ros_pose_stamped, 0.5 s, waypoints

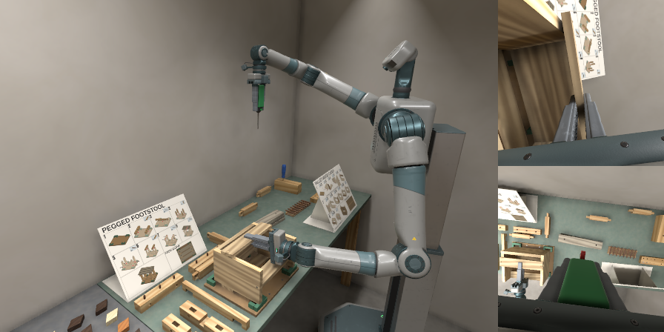R 675 -91 663, 1 1 -100, -37 -93 -1, 42. L 598 329 182, 94 -32 -11, 10 -3 99, 12. Base. Camera 307 1312 823, 27 -91 -31, -96 -29 1
right_pose: {position: {x: 0.6750, y: -0.0909, z: 0.6626}, orientation: {x: -0.982, y: 0.187, z: -0.002, w: 0.003}}
right_gripper: {position: 0.0418}
left_pose: {position: {x: 0.5983, y: 0.3286, z: 0.1816}, orientation: {x: 0.605, y: 0.434, z: 0.388, w: 0.543}}
left_gripper: {position: 0.0116}
base: {forward: 0.0000, left: 0.0000, turn_left: 0.000}

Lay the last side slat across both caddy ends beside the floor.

right_pose: {position: {x: 0.6322, y: -0.1501, z: 0.6070}, orientation: {x: -0.983, y: 0.183, z: -0.001, w: 0.000}}
right_gripper: {position: 0.0315}
left_pose: {position: {x: 0.5966, y: 0.3286, z: 0.1799}, orientation: {x: 0.604, y: 0.433, z: 0.390, w: 0.543}}
left_gripper: {position: 0.0376}
base: {forward: -0.0003, left: 0.0001, turn_left: 0.000}
